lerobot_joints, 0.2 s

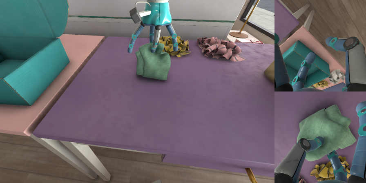R joints 72 44 -75 87 85 -81 70, 493 -190 908, -4 1 -100, 97 -23 -4, 2, tips 0 0 122, 75 0 122, 0 16 122, -75 0 122. L joints 68 77 -38 144 111 -101 65, 267 266 1102, 1 1 -100, -94 33 -1, 30, tips 0 22 123, 95 0 110, 0 -21 123, -93 0 111. Torso joints 490. Base. Head -18 45. Camera 154 -25 1086, 67 -22 -71, -31 -95 0
{"right_j1.pos": 72.3, "right_j2.pos": 44.1, "right_j3.pos": -75.5, "right_j4.pos": 86.8, "right_j5.pos": 84.8, "right_j6.pos": -81.0, "right_j7.pos": 69.9, "right_grip.pos": 2, "right_thumb_x.pos": 0.0, "right_thumb_y.pos": -0.2, "right_thumb_z.pos": 122.1, "right_index_x.pos": 75.3, "right_index_y.pos": 0.0, "right_index_z.pos": 121.6, "right_middle_x.pos": 0.0, "right_middle_y.pos": 15.5, "right_middle_z.pos": 121.6, "right_ring_x.pos": -75.2, "right_ring_y.pos": 0.0, "right_ring_z.pos": 121.7, "left_j1.pos": 67.7, "left_j2.pos": 77.2, "left_j3.pos": -38.0, "left_j4.pos": 143.9, "left_j5.pos": 111.0, "left_j6.pos": -100.9, "left_j7.pos": 65.0, "left_grip.pos": 24, "left_thumb_x.pos": 0.0, "left_thumb_y.pos": 21.7, "left_thumb_z.pos": 123.2, "left_index_x.pos": 95.0, "left_index_y.pos": 0.0, "left_index_z.pos": 109.7, "left_middle_x.pos": 0.0, "left_middle_y.pos": -21.3, "left_middle_z.pos": 123.1, "left_ring_x.pos": -93.1, "left_ring_y.pos": 0.0, "left_ring_z.pos": 111.3, "t1.pos": 489.9, "forward.pos": 0.0, "left.pos": 0.0, "turn_left.pos": 0.0, "pan.pos": -18.0, "tilt.pos": 45.0}

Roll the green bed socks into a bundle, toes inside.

{"right_j1.pos": 72.5, "right_j2.pos": 42.1, "right_j3.pos": -75.3, "right_j4.pos": 81.0, "right_j5.pos": 85.9, "right_j6.pos": -81.4, "right_j7.pos": 63.9, "right_grip.pos": 0, "right_thumb_x.pos": 0.0, "right_thumb_y.pos": 21.5, "right_thumb_z.pos": 104.4, "right_index_x.pos": 75.9, "right_index_y.pos": 0.0, "right_index_z.pos": 121.6, "right_middle_x.pos": 0.0, "right_middle_y.pos": -16.2, "right_middle_z.pos": 99.4, "right_ring_x.pos": -75.1, "right_ring_y.pos": 0.0, "right_ring_z.pos": 121.8, "left_j1.pos": 67.7, "left_j2.pos": 77.2, "left_j3.pos": -38.0, "left_j4.pos": 143.9, "left_j5.pos": 111.0, "left_j6.pos": -100.9, "left_j7.pos": 65.0, "left_grip.pos": 24, "left_thumb_x.pos": 0.0, "left_thumb_y.pos": 21.7, "left_thumb_z.pos": 123.2, "left_index_x.pos": 96.5, "left_index_y.pos": 0.0, "left_index_z.pos": 108.2, "left_middle_x.pos": 0.0, "left_middle_y.pos": -21.4, "left_middle_z.pos": 123.2, "left_ring_x.pos": -96.0, "left_ring_y.pos": 0.0, "left_ring_z.pos": 108.5, "t1.pos": 489.9, "forward.pos": 0.0, "left.pos": 0.0, "turn_left.pos": 0.0, "pan.pos": -18.0, "tilt.pos": 44.9}
